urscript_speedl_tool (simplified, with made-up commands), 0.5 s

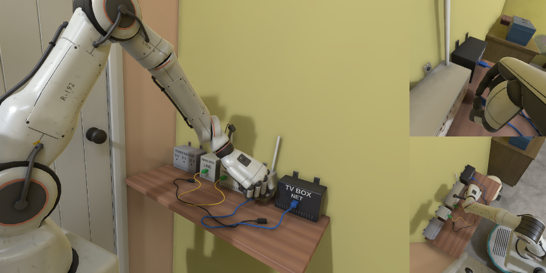R 197 374 714, 24 93 28, 78 -1 -62, 0, tips 23 51 154, 26 81 156, 9 63 90, -14 60 80, -31 59 72. Base. Camera 1228, 1 23 97, 100 -5 0

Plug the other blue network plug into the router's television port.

speedl(in_tool([0.018, -0.001, 0.009, 0.00, 0.00, 0.00]), a=5)
rq_move(255)
set_thumb([0.000, 0.000, 0.000])
set_index([0.000, 0.000, 0.000])
set_middle([0.000, 0.000, 0.000])
set_ring([0.000, 0.000, 0.000])
set_little([0.000, 0.000, 0.000])
set_base([0.000, 0.000, 0.000])
